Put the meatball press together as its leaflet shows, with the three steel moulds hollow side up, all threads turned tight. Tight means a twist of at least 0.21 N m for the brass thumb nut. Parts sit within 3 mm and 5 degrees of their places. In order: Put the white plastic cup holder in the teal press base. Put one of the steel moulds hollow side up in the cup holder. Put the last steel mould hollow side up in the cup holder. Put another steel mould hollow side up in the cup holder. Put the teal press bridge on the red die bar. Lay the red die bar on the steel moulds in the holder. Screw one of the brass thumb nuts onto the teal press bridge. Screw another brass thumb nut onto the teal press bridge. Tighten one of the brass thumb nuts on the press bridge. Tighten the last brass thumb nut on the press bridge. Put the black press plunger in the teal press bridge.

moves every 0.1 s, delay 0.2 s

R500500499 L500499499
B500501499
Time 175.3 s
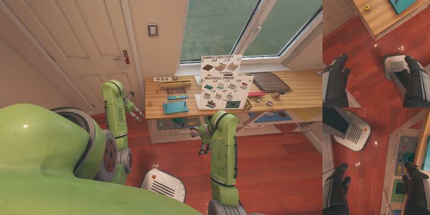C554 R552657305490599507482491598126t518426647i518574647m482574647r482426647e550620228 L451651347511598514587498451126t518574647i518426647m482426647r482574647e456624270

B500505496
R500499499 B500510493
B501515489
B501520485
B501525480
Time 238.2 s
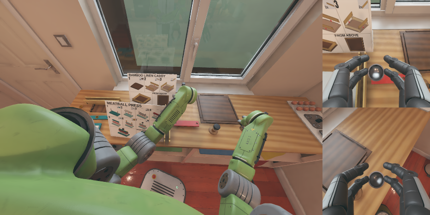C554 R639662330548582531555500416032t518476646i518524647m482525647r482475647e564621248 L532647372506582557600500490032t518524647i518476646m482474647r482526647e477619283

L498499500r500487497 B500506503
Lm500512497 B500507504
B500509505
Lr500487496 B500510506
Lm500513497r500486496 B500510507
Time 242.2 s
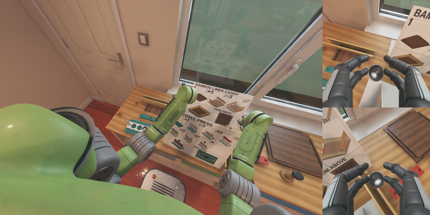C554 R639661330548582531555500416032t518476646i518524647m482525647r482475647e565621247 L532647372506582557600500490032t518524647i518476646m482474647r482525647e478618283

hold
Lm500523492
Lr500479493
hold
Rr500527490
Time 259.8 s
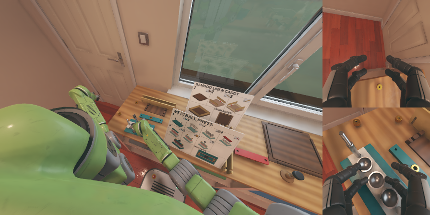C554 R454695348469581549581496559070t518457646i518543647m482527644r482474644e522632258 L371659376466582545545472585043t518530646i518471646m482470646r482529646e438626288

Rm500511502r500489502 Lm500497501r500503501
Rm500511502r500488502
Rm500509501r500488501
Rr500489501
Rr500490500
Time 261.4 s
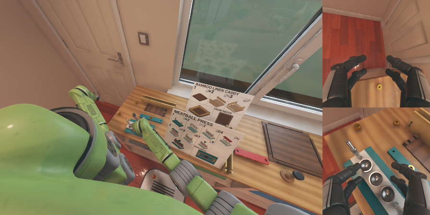C554 R456683347470582549583497556070t518457646i518543647m482543646r482457647e525631256 L374659377466582545544471585045t518531646i518469646m482469647r482531647e439627288

R526447495495511502500 L554499512500500495500
R526447495495511502500 L557499513500500495500
R525448494495512502500 L557499513500501495500
R525447494495512502500 L556500513499501495500
R527448494494512502500 L556500513499500495500
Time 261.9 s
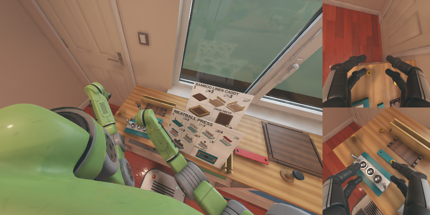C554 R468657345475584548592506539070t518457646i518543647m482543646r482457647e528626255 L400659384472585545542468585045t518531646i518469646m482469647r482531647e447628287

R531451493494512502500 L557499513500500495500
R537457492495513502500 L558498513500501495500
R544463491495513502500 L558498513500501495500
R549472490495513502500 L557499513500500495500
R553481489495513501500 L556499512500500495500
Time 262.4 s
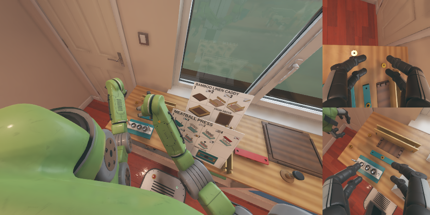C554 R483635342480587546597512520070t518457646i518543647m482543646r482457647e532619256 L427659390479587545540466585045t518531646i518469646m482469647r482531647e454627290

R556489488495513501500 L557499512500501494500
R557496488495513501500 L557499512500501494500
R557499488496513502500 L555499504499500494500
R558500488497513501500 L550499488499500494500
R558500487497512501500 L535499469500501493500
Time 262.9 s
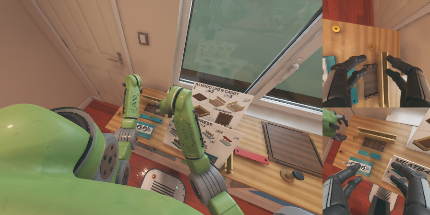C554 R510628336486589543599517497070t518457646i518543647m482543646r482457647e541618250 L456659397486589544537463585045t518531646i518469646m482469647r482531647e461626296

R558500486496512501500 L516501452500501493500
R557499487497512501500 L501507445500500494500
R557499488497512501500e512499493 L495517448499500495500
R557500488497513501500e511500496 L494528456499500495500e492510455
R558501489497513500500e511498496 L495536466499500496500
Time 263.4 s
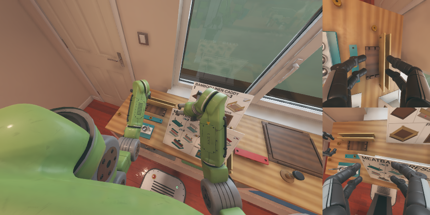C554 R540628331492591541595520476070t518457646i518543647m482543646r482457647e549618243 L468661378496590544533460585045t518531646i518469646m482469647r482531647e459631277

R558501490497512500500e511500500 L497538474499500496500e497505479
R558501489497512501500 L497535480499500497500
R557500488498513501500 L498527484500500497500
R557500487498513500500 L498520488
R557499487499513500500 L499511492500500499500
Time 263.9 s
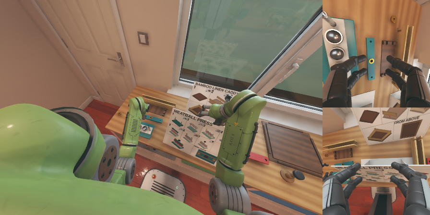C554 R569628325498592538587521455070t518457646i518543647m482543646r482457647e555617243 L466678364502591542530459586045t518531646i518469646m482469647r482531647e457635261

R557499488499513500500
R557500489498513500500
R557500489498512500500 L500500500
R557499488499512500500
R557499488500513500500
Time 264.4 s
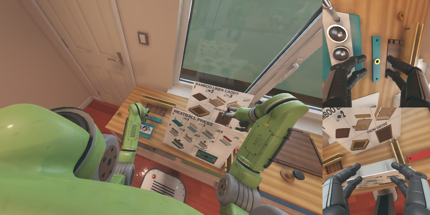C554 R599628320504594535574521436070t518457646i518543647m482543646r482457647e563614246 L466682362503591542530459586045t518531646i518469646m482469647r482531647e457635259

R557499487500513500500
R556500488500513500500
R556500488500512499500
R557499488500512499500
R556499488500513500500
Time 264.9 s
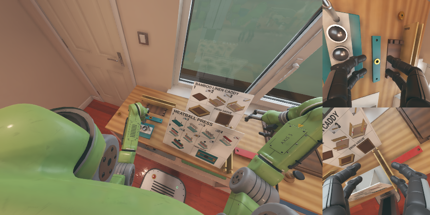C554 R631628314511594533557521420070t518457646i518543647m482543646r482457647e576611250 L466682362503591542530459586045t518531646i518469646m482469647r482531647e457635259

R556499488500513500500
R556499489501513499500
R556499489501513499500
R556499488501513499500
R556499488501512498500
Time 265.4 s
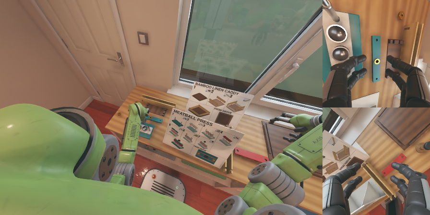C554 R657628308516594530539522411070t518457646i518543647m482543646r482457647e593606253 L466682362503591542530459586045t518531646i518469646m482469647r482531647e457635259

R541499484502514498500
R515499476502516499500
R489506472502517499500
R472516475502515499500
R468528481502513499500
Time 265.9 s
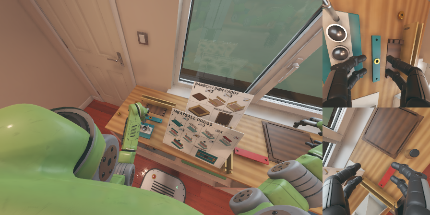C554 R676628299523594527516524404070t518457646i518543647m482543646r482457647e598606250 L465682361503591542530459586045t518531646i518469646m482469647r482531647e456635259

R473537487501511499500
R479542490501510500500
R481543491501509500500
R481543490502510500500
R481542489502510500500
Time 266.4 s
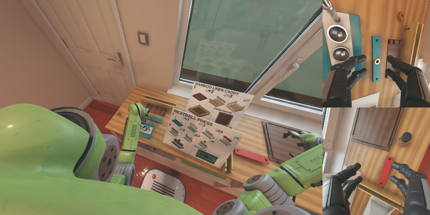C554 R664645291530592524495527404070t518457646i518543647m482543646r482457647e583624243 L466682362503591542530459586045t518531646i518469646m482469647r482531647e457635259

R481541489502510500500
R481541489502509500500
R482539490502509499500
R484534492502508499500
R487527494502506500500
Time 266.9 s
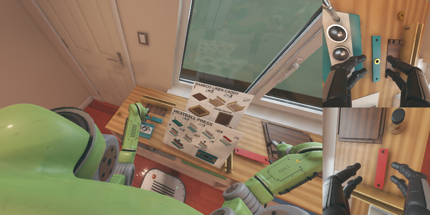C554 R655667286534591522479530407070t518457646i518543647m482543646r482457647e568635236 L466682362503591542530459586045t518531646i518469646m482469647r482531647e457635259

R491519495501504500500
R495511496
hold
hold
R499499499
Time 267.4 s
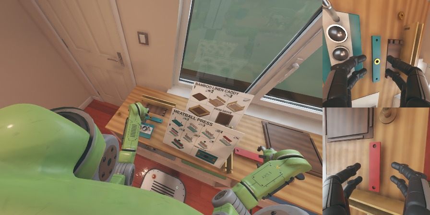C554 R650678283536591521472532410070t518457646i518543647m482543646r482457647e562639233 L466682362503591542530459586045t518531646i518469646m482469647r482531647e457635259

R499499499500501500500
hold
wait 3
R499500500 L498500499
R498500500
hold
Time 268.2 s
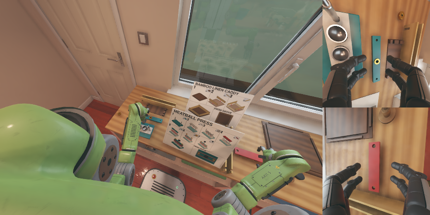C554 R650678283537591521471532410070t518457646i518543647m482543646r482457647e562639233 L466682362503591542530459586045t518531646i518469646m482469647r482531647e457635259

R499499499 L499500500
hold
R500500500t500503500i500497500m500497500r500503500 L500501500499500500500
R505506503498500505500t500502500 L501506505494500500500
R511513506494499510500t500509499i500488499m500487499r500512499 L502513511488500501500
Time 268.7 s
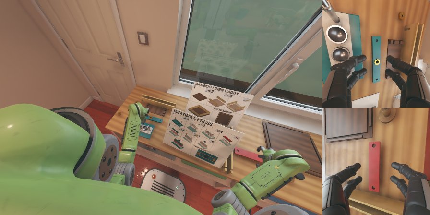C554 R650678284537591521471532410069t518458647i518543647m482542646r482457647e562639233 L466683362503591542530459586045t518531646i518469646m482469647r482531647e457635260

R516518510492499514500t500501500i500499500m500499500r500501500 L503518516484500501500
R517521512491500516500t500508500i500489499m500489499r500511499 L505521517482500501500
R518522513490500517500t500498500i500503500m500503500r500497500 L504522518481500501500
R517523511491499516500t500498500 L503523517482500502500
R512524507493500512500 L502524512486500501500
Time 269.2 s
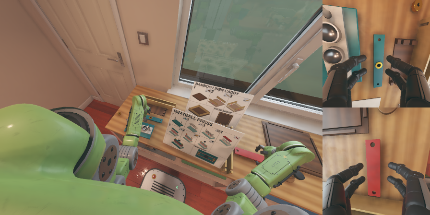C554 R657688288513599508466512407052t518465646i518533646m482533646r482467646e582631245 L467693369502599515530485594045t518531646i518469646m482469647r482531647e459633282

R507525504496500507500r500498500 L501525506491500501500
R502521501498500503500 L499521502
R500514500 L499515500499500500500
R499507499 L499508499
R499502499
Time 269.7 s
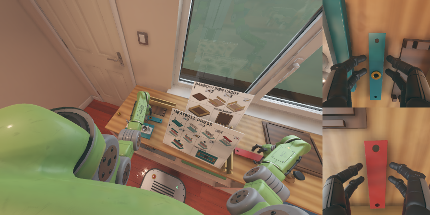C554 R660700290499600500466499406061t518461646i518538646m482538646r482462646e594626252 L468704372500600500530500595045t518531646i518469646m482469647r482531647e460631296

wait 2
R499499500
hold
Rt500503500i500497500m500498500r500503500 L499500499t500498501i500502501m500503500r500497500
Rt500508500i500492500m500492500r500508500 Lt500492501i500508501m500509500r500491500
Rt500512500i500488500m500489500r500512500 Lt500497500i500501500m500502500r500498500
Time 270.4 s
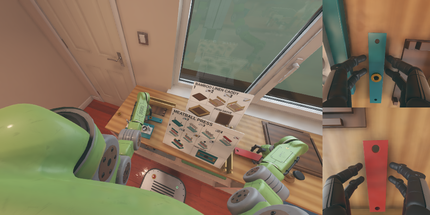C554 R660701291500600500465500406060t518462646i518538646m482537646r482462646e594626252 L468705372500600500530500595045t518530646i518469646m482470647r482531647e460631296

Rt500506499i500491499m500491499r500509499 Lt500492498i500513497m500512497r500488497
Rt500500501i500500501m500500501r500501500 Lt500483494i500525491m500524491r500475491
Rt500508499i500488498m500489498r500511498 Lt500474489i500536484m500536483r500463483
Rt500519495i500474492m500474492r500525492 Lt500475489i500535483m500536482r500463482
Rt500528490i500461484m500462484r500537485 Lm500536483r500464483
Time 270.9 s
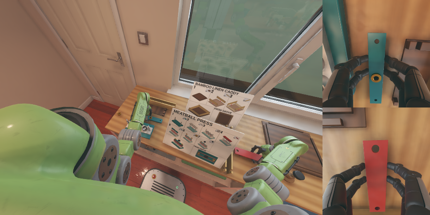C554 R660701291500600500465500406045t518470647i518531647m482531647r482470646e594626252 L468705372500600500530500595030t518523646i518477646m482477646r482523646e460631296

Rt500527489r500537484
Rt500526490r500536485
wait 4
R499497499 L499497499
R500489498 L499488499501500500500
R502478497501500498500 L499476500503500500500
R510468491502501495500 L499463500508500499500
R518462482503502492500 L499454498513500498500
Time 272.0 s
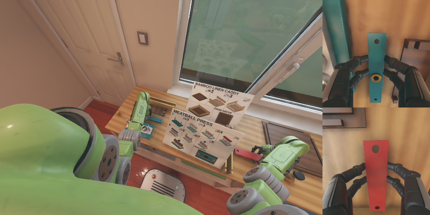C554 R661697290501600500466501406041t518472646i518529646m482529646r482472646e593626251 L468701372500600502530498595029t518523646i518477645m482477646r482523646e460631294

R524460477504503489500 L499449497516500498500
R526460475504504488500 L499449497518500498500
R527461476504504488500 L499451498518500498500
R528461476504504487500 L499453499517500497500
R527461476504503487500 L499459500514500498500
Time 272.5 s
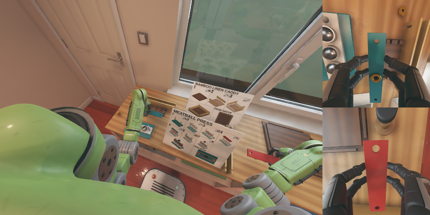C554 R673678280520598506462514409041t518472646i518529646m482529646r482472646e591626245 L468676372503595530530471591029t518523645i518477645m482477646r482523646e458631278

R526461476504503488500 L499467501512500498500
R524463478504503489500 L500478503509500499500
R522467480504503490500 L501487505507500499500
R518473483503502491500 L501494504504500499500
R514477486502502493500
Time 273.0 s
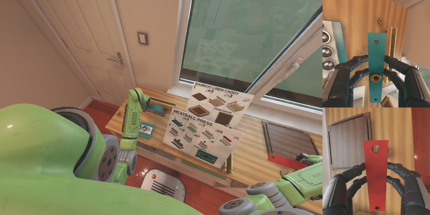C554 R689659268542590512461529413041t518472646i518529646m482529646r482472646e592625239 L469661375505587549529452583029t518522645i518477645m482477646r482523646e458632271

R509483490502501495500 L499499500
R505487493502501496500
R502493495
hold
hold
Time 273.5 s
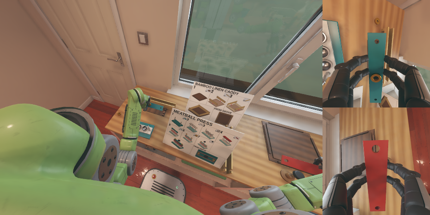C554 R694653264549586513462534414041t518472646i518529646m482529646r482472646e592625237 L469661375505587550529451582029t518522645i518477645m482477646r482523646e458632271

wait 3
R497497500 L498499499
L497500499
hold
L498499499
hold
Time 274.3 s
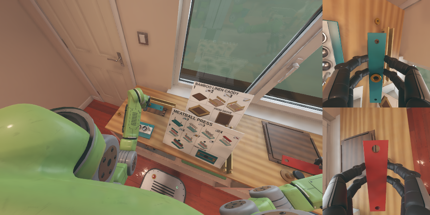C554 R693653264549586513462534414041t518472646i518529646m482529646r482472646e592625237 L469661375505587550529451582029t518522645i518477645m482477646r482523646e458632271

hold
B500502500
B499508498
B497516495
B495525493
B494533491
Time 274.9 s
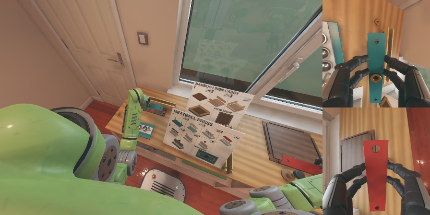C554 R692654265548587513462534414041t518472646i518529646m482529646r482472646e590625237 L468661375505587550529451582029t518522645i518477645m482477646r482523646e456632271

B493541489
B492548487
B491555485
B491560483
B490565482
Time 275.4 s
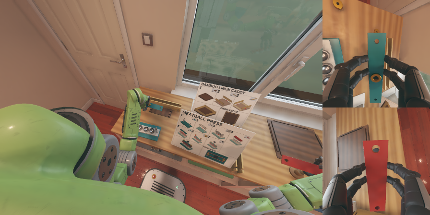C554 R693653265549586513462534414041t518472646i518529646m482529646r482472646e594625238 L468661375505587550529451582029t518522645i518477645m482477646r482523646e460632271

B489568481
B488571481
B488572480
B488573480
B489572480
